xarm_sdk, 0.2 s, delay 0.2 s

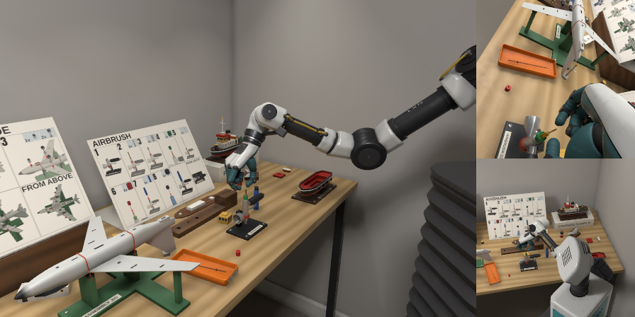R 577 -317 135, -7 5 -100, 82 58 -3, 8, tips 17 31 106, 18 64 108, 6 43 73, -10 42 64, -21 40 59. Base. Camera 641 625 538, -5 -95 -31, -100 5 0
arm.set_servo_cartesian([577.2, -317.4, 135.1, -178.0, -4.6, 125.0])
arm.set_gripper_position(70)
arm.move_thumb(17.4, 30.5, 106.3)
arm.move_index(17.8, 63.8, 107.8)
arm.move_middle(6.0, 42.9, 73.5)
arm.move_ring(-9.6, 41.7, 64.3)
arm.move_little(-21.5, 40.1, 58.6)
base.move(0.0, 0.0, 0.0)

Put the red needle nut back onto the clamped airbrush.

arm.set_servo_cartesian([577.4, -316.3, 169.2, -179.6, -1.4, 125.1])
arm.set_gripper_position(75)
arm.move_thumb(17.2, 30.5, 106.2)
arm.move_index(18.4, 63.5, 107.6)
arm.move_middle(5.9, 43.7, 73.3)
arm.move_ring(-9.6, 40.7, 64.9)
arm.move_little(-21.4, 39.1, 59.1)
